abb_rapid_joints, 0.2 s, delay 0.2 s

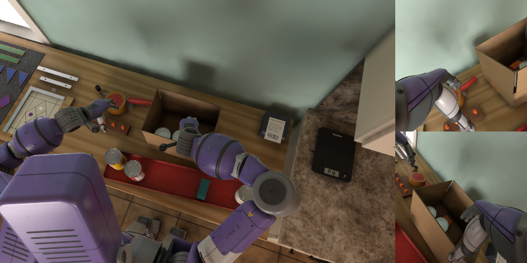R joints 128 32 -124 120 69 -52 76, 424 -54 281, -8 -5 -99, 94 33 -10, 82, tips 15 -2 124, 21 96 126, 4 96 125, -13 96 121. L joints 34 70 -28 124 53 -69 48, 417 277 231, -1 -11 -99, -100 -2 2, 92, tips 15 7 124, 21 -101 126, 4 -100 126, -13 -101 121. Torso joints 534. Base. Camera 135 -186 1219, 33 10 -94, 31 -95 1
T_ROB_R: MoveAbsJ [127.6,32.5,-124.3,119.7,69.3,-51.7,75.6], vmax, fine, tool0;
T_ROB_R: g_MoveTo 82.2;
T_ROB_R: Set_thumb [15.3,-1.7,124.2];
T_ROB_R: Set_index [20.6,95.6,125.7];
T_ROB_R: Set_middle [4.2,95.6,125.4];
T_ROB_R: Set_ring [-12.8,95.5,121.4];
T_ROB_L: MoveAbsJ [33.6,70.1,-28.2,124.0,52.8,-68.6,47.5], vmax, fine, tool0;
T_ROB_L: g_MoveTo 92.4;
T_ROB_L: Set_thumb [14.9,7.0,124.4];
T_ROB_L: Set_index [21.2,-100.7,125.8];
T_ROB_L: Set_middle [3.9,-100.3,125.6];
T_ROB_L: Set_ring [-12.9,-100.8,121.5];
Set_torso [534.3];
Set_base [0.0,0.0,0.0];

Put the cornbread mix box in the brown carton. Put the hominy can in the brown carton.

T_ROB_R: MoveAbsJ [132.1,34.4,-127.4,130.3,60.6,-67.5,99.5], vmax, fine, tool0;
T_ROB_R: Set_thumb [15.2,-1.7,124.1];
T_ROB_R: Set_middle [4.2,95.4,125.4];
T_ROB_R: Set_ring [-12.8,96.2,122.2];
T_ROB_L: MoveAbsJ [23.1,68.8,-28.7,124.5,37.0,-65.3,66.0], vmax, fine, tool0;
T_ROB_L: g_MoveTo 92.3;
T_ROB_L: Set_thumb [15.1,6.8,124.3];
T_ROB_L: Set_index [21.1,-100.6,125.8];
T_ROB_L: Set_middle [3.9,-100.5,125.6];
T_ROB_L: Set_ring [-12.9,-101.0,121.5];
Set_base [0.0,-0.1,0.0];
